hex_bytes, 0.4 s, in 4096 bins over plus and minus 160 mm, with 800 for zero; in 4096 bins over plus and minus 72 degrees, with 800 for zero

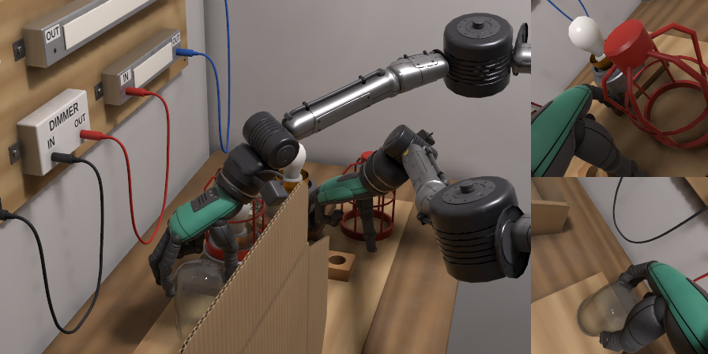R -95 638 964, 0 100 0, -98 0 -22, 66, tips 15 7 124, 24 88 125, 6 87 125, -10 40 63, -21 40 57. L 119 701 1199, -7 100 4, 83 8 -56, 96, tips 15 12 123, 23 -106 124, 7 -107 125, -10 -41 67, -21 -39 60. Base. Camera 736, 0 45 90, 100 1 0

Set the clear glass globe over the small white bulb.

8057E05CC7F88097DC7927FE8108007F77DE7FE8037EB8018018017CE8037FF7E2800800800800800800000800800800800800800800800800800800800800800800800800800
